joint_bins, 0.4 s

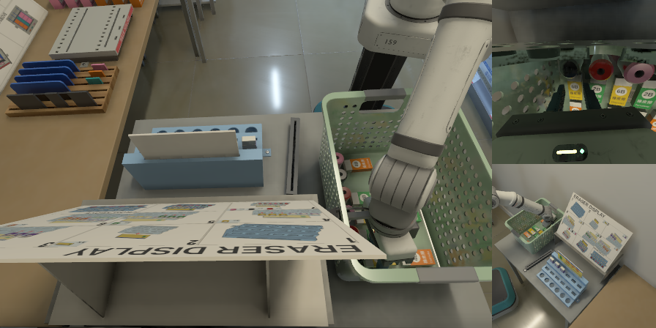R joints 4 56 79 19 37 49, 741 3 839, 18 19 -97, -90 -37 -24, 34. Torso joints 528. Camera 931 -164 1427, -45 -22 -86, -32 94 -7

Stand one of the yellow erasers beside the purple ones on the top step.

128 134 125 129 126 127 78 128
